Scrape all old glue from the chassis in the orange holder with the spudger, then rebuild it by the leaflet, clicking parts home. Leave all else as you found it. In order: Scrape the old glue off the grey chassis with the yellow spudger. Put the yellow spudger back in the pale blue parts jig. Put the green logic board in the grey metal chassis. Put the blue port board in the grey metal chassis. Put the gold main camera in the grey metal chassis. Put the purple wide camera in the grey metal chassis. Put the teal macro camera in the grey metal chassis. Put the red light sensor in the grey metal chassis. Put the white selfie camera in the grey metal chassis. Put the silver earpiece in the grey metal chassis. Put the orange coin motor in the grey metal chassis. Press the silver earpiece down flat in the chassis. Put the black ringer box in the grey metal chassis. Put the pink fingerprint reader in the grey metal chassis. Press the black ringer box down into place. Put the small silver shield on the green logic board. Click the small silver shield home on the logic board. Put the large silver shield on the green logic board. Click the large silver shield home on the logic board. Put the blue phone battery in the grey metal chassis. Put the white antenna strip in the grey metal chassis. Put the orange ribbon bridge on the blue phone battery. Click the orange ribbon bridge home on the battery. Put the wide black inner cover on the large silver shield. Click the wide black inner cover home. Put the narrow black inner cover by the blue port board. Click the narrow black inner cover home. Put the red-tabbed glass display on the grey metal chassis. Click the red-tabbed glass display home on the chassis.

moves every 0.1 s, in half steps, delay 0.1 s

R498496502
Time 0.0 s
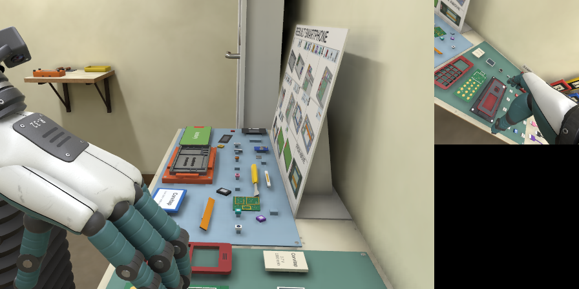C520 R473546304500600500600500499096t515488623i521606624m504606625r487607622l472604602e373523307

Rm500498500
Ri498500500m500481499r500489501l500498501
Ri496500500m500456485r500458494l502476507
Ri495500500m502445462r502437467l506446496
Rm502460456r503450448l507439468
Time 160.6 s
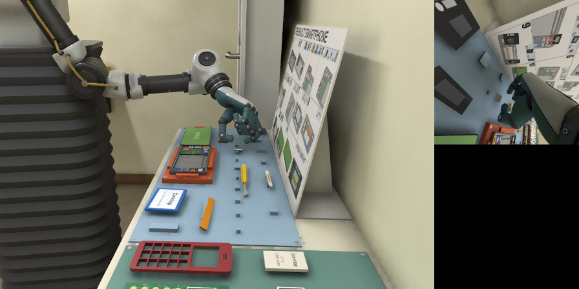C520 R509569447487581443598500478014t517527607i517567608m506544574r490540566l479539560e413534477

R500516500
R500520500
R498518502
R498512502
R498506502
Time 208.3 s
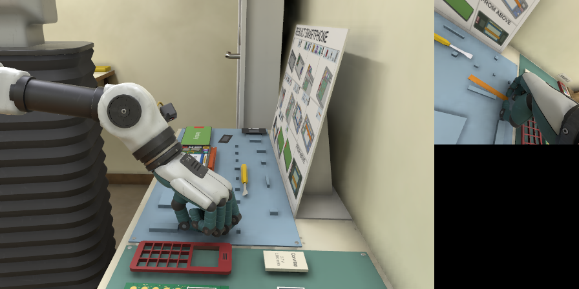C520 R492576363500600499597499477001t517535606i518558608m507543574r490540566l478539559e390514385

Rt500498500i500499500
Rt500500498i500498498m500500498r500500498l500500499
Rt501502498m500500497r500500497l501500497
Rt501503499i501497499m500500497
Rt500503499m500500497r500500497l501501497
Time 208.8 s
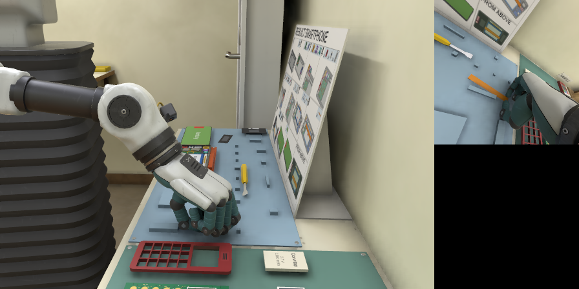C520 R492576363500600499597500477002t518534606i519557607m507544572r490540564l479539557e390514385

Rm500500497r500500497
Rm500500497r500500497l500500498
Rm500500497r500501497l500500498
R500496502
R500480504m500501498l500501499
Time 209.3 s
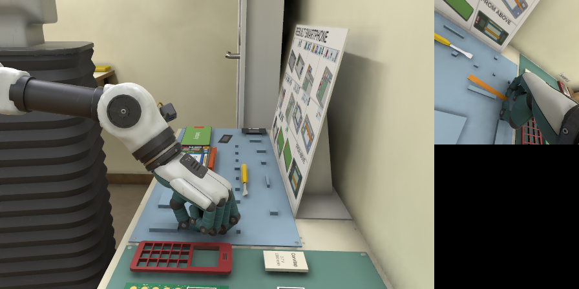C520 R492576363500600499597500477001t518534606i519557607m507544567r491541559l479540554e390514385

R498462506
R495442520500496500500t500503499i500496499r499501499l500501499
R489434545500492500500
R481454577498490502500
R475482606498490502500
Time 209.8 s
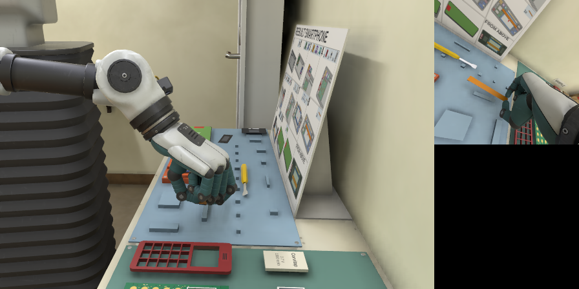C520 R491565369500600499598499481002t517534606i519557608m507545566r490542558l478541553e387506378

R473498618498488500500
R474498620498486500500
R473498614498488500500
R475498610500490500500
R478500598500492502500
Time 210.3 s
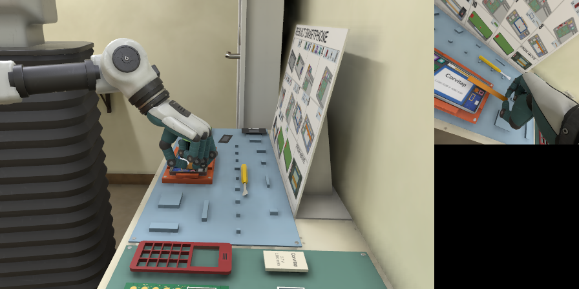C520 R483564402500600497600499492002t517534606i519557608m507545566r490542558l478541553e379522392

R483502579498494502500
R489510551500496500500
R496516526500498500500
R497512510
hold
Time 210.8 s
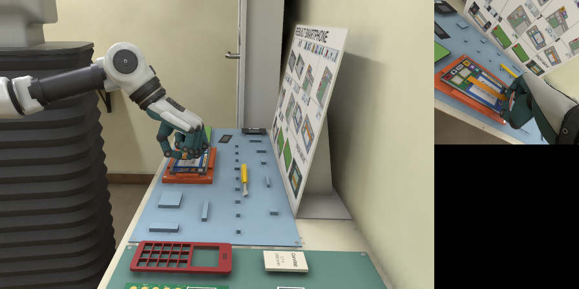C520 R480567414500600496600500495002t517534606i519557608m507545566r490542558l478541553e377532407

R500498502
hold
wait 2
R500500502
R502500500
hold
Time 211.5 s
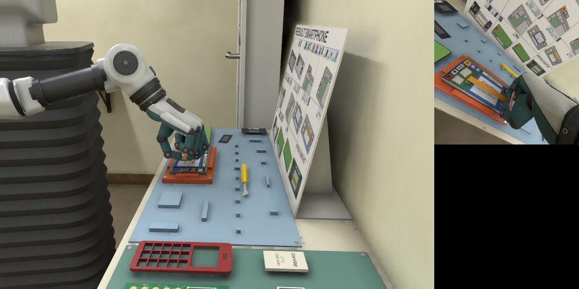C520 R480567414500600496600500495002t517534606i519557608m507545566r490542558l478541553e377532407

hold
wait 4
R500502502
R500508502
R498512502
R498514502
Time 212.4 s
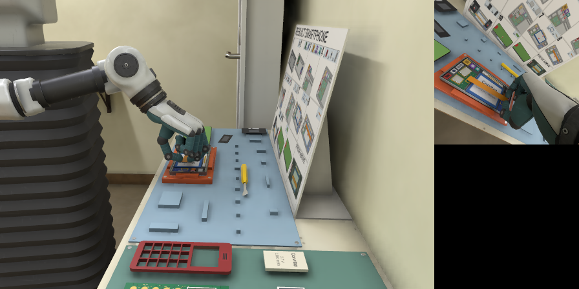C520 R480569414500600496600500495002t517534606i519557608m507545566r490542558l478541553e377532407

R500512502
R500508502
hold
hold
hold
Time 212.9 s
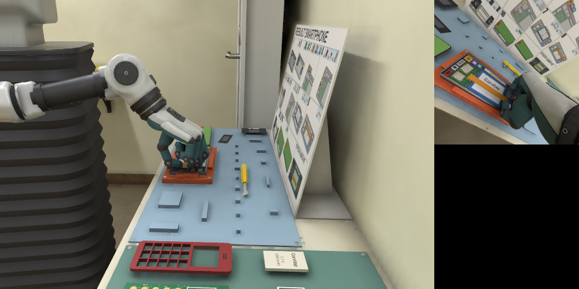C520 R480572414500600496600500495002t517534607i519557608m507545566r490542558l478541553e376533409

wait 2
Rt500502499i500498498
Rt499500500i500499500
Rt500498500i500502500
Rt500495501i499504500
Rt500497500i499506500m500500501r500500501l500500501
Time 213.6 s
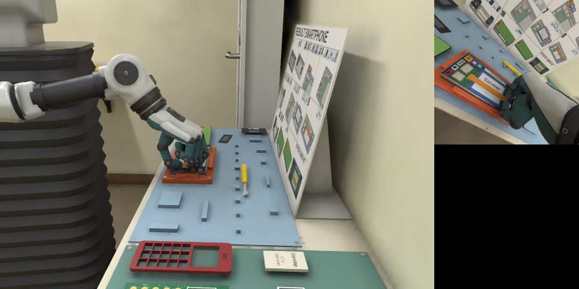C520 R480572414500600496600500495002t517533607i518557608m507545566r490542558l478541553e376533409

Rt501500500m500499505r500500502l500500502
Ri500502500l500500503
Rt500501500m500500505r500500502l501498504
Rm500500504r500500502
Rr500500502l500500502
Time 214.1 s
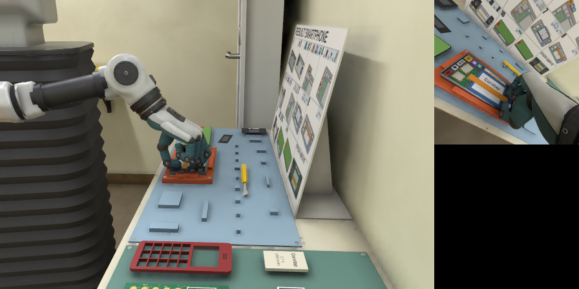C520 R480572414500600496600500495007t518531607i518563608m507544571r490542561l478541556e376533409

Rr500500502l500500502
R500494502500494502500r500500502
R502486502500486506500r500500502
R504480502501474512500m499500501r500500502
R504480502499458520500l501499501
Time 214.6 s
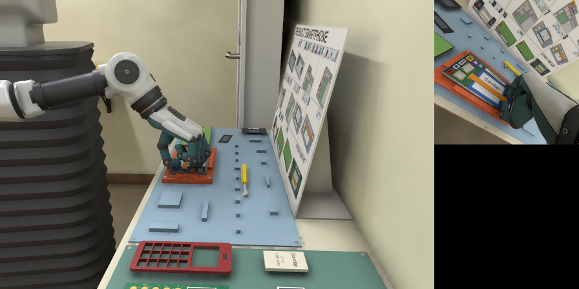C520 R480570414497600496600503502007t517531607i518563608m507544573r490541564l478540559e379530405

R506482504498448524500r500499501
R510486507496444526500r500499501
R515492513492444527500
R517496515490442525500
R515498515487442523500
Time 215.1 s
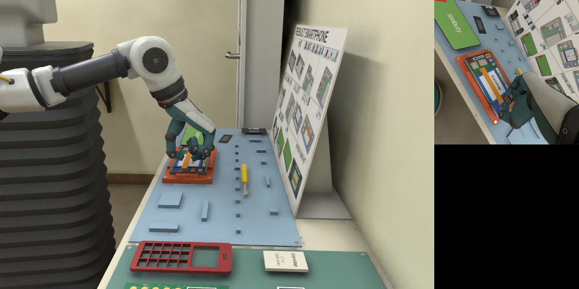C520 R481567415480597487587523543007t517531607i518563608m506543574r490540566l479539560e393528403

R513498513485444521500
R513498513483444519500
R513498515481444517500
R511498515481450513500
R509496513485462509500
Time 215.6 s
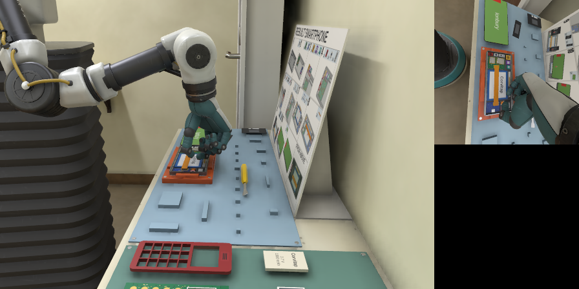C520 R485567417476588460545547576007t517531607i518563608m506543574r490540566l479539560e414531424

R504498508490478505500
R502502502
R498504500498498500500
hold
R498500500
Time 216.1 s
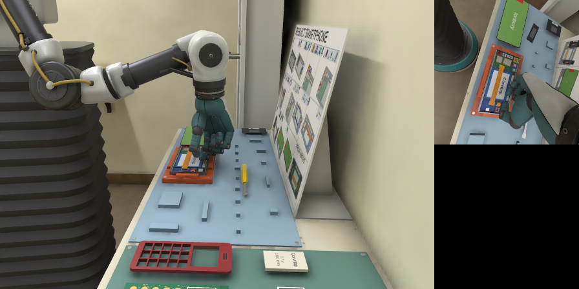C520 R487568418480585451532553578007t517531607i518562608m506543574r490540566l479539560e416531428

R500500498
R498500494
R497502492
Ri499500500
hold
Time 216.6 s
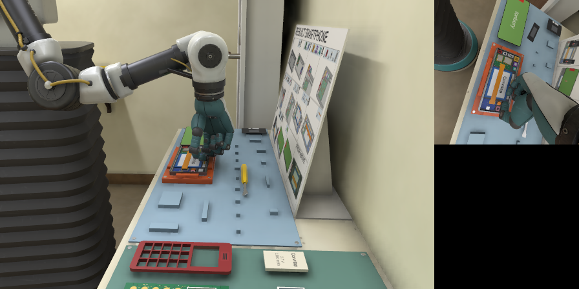C520 R487568417480585451532553579006t517531607i518561607m506543574r490540566l479539560e416531427

R498496498
R500488500i499502501
R502486506508500497500
R505490516523500490500
R505496522537502484500i500499500
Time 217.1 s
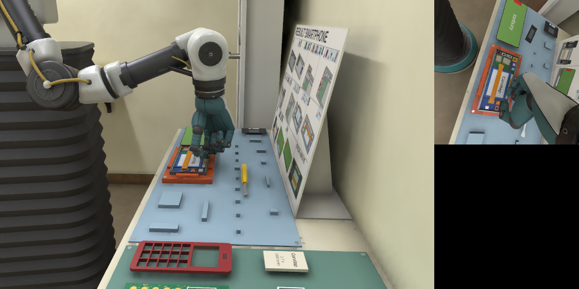C520 R488567418482589458533546582007t517532607i518563608m506543574r490540566l479539560e415530424

R508496528547502479500i500499500
R508494526547500481500
R505496522535500486500
R503496516521500491500
hold
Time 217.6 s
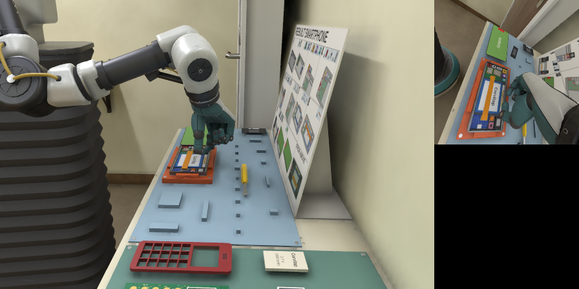C520 R490567425495599489538512592007t517531607i518562608m506543574r490540566l479539560e408527409

hold
hold
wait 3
R498498502
hold
hold
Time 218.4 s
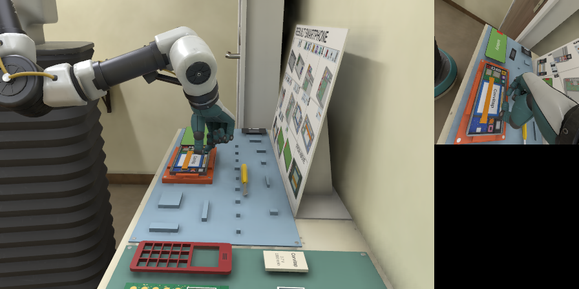C520 R490567425496599490538511592007t517531607i518562608m506543574r490540566l479539560e408527409

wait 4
R484494497
R469492492496500500500
R453494487494500502500
R447498485492500503500
R461510488492500503500
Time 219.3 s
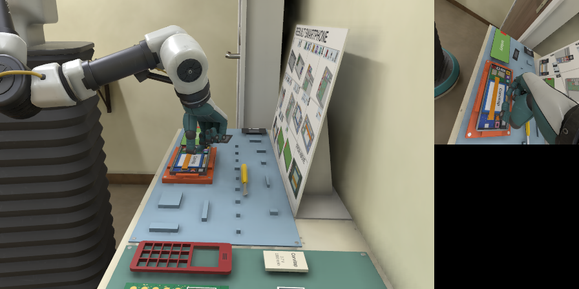C520 R484567423495599488538513592007t517531607i518562608m506543574r490540566l479539560e402527404

R482520497
R496516502498500502500
R500508502
R500506502
R498510502
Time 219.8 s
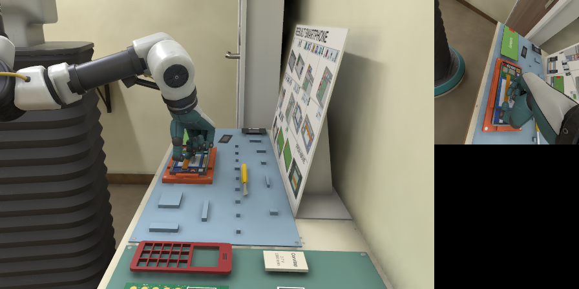C520 R479571422493599484537517591006t517531607i518562608m506543574r490540566l479539560e398527403

R498512500
R498514500
R498516500i499502502
R496514498i499503503
hold
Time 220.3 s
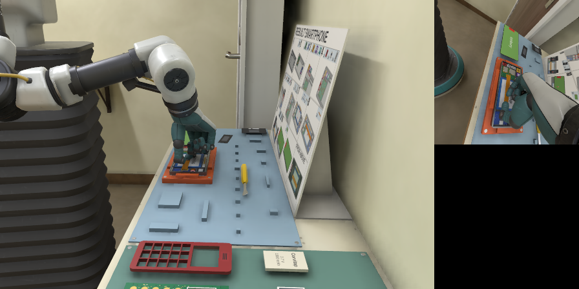C520 R480572422494599485538516591005t517531607i519559605m506543574r490540566l479539560e398528404

Ri499505504
hold
R496514498i498506505
hold
Ri498507506
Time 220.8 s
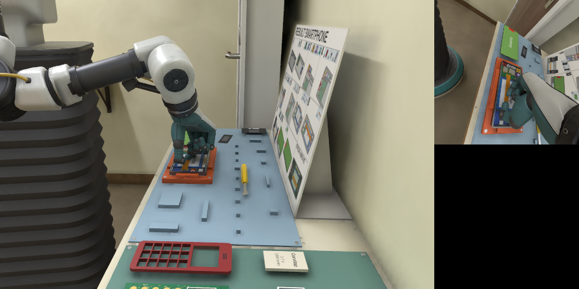C520 R480572422495599485538516591005t517532607i518560605m506543574r490540566l479539560e398527404

R496512498
R496498498i498508507
R498482500t500494500i498515506
R517462513502498500500t498484501i496528503
R540450532506496498500i497524498
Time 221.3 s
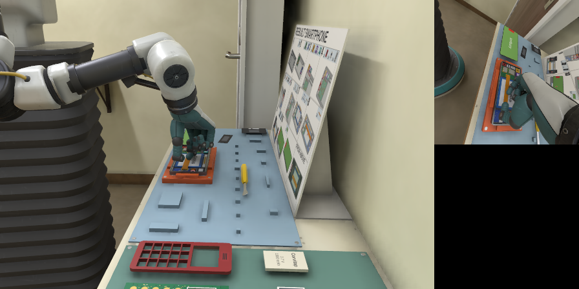C520 R481568422494599486537515592020t517525607i516576612m506544574r490540566l479539560e399527403

R563462550508496496500i499506497
R582484563510496495500i501494497
R586496567510494495500t500499500i501492499
R578496559508494497500
R557496544506498498500
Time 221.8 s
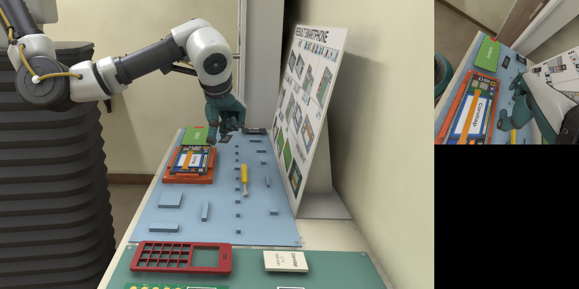C520 R499564436497600493534507594031t516516608i516580608m506544574r490540566l479539560e415528418

R534496528502500498500
R513496513
R502496506
hold
hold
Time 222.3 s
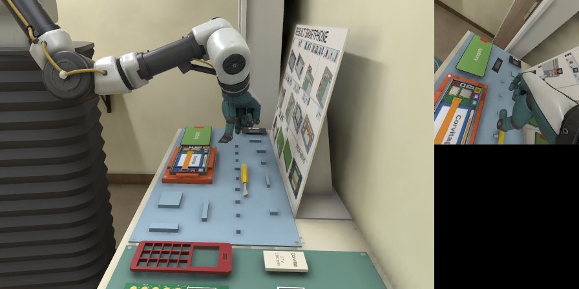C520 R506563442498600495533505594031t516516608i516579609m506544574r490540566l479539560e424526427

B500500501
B500500510
B500500527
B500499545
B501499557
B501500561
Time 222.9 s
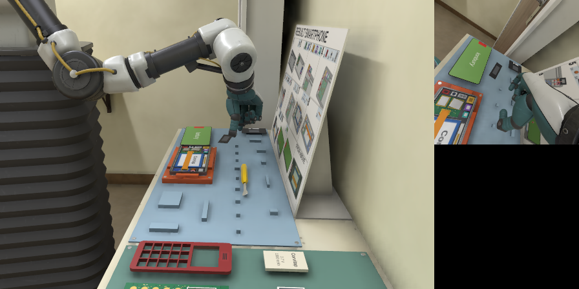C520 R509563452499600495526505596031t516516608i516579609m506544574r490540566l479539560e429526431

B501500556
B500500546
B500500528
hold
hold
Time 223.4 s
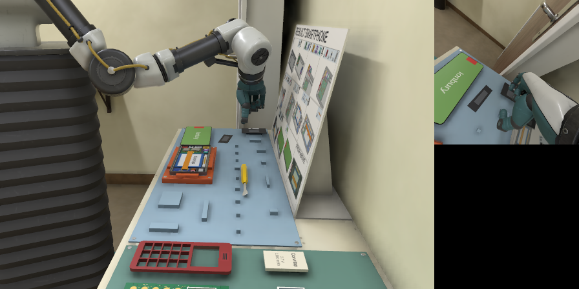C520 R514564478499600494508506600031t516516608i516579609m506544574r490540566l479539560e439526443

R498496500
hold
hold
hold
R505496510
